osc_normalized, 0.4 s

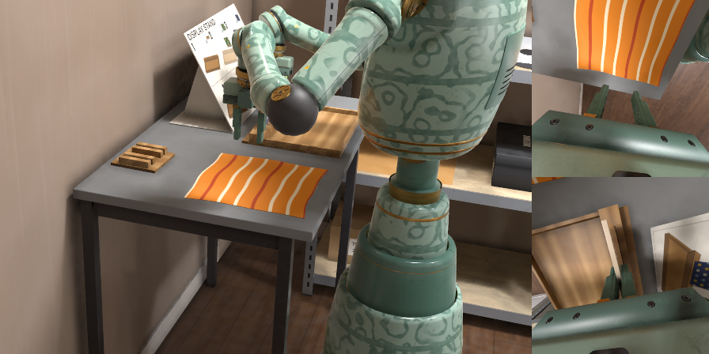R 476 -156 96, -3 13 -99, 98 18 -1, 6. L 314 274 166, 1 1 -100, -98 -19 -1, 41. Base. Camera -411 1700 800, 39 -82 -42, -89 -45 5

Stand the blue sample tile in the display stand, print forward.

[0.004, -0.002, -0.001, -0.005, 0.008, 0.000, 0.56, 0.000, 0.000, 0.000, 0.000, 0.000, 0.000, 0.26, 0.000, 0.000, 0.000]
